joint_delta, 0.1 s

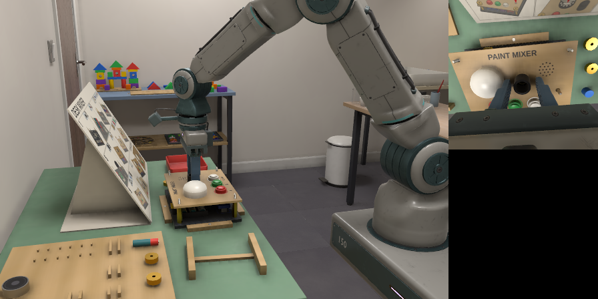R joints 2 29 -38 106 23 52 -50, 471 -255 74, 1 0 -100, -3 -100 0, 43. Torso joints 434. Base. Camera 640 666 423, -25 -93 -29, -97 26 0

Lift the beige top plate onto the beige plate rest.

R500500500500500500500493 B500500500
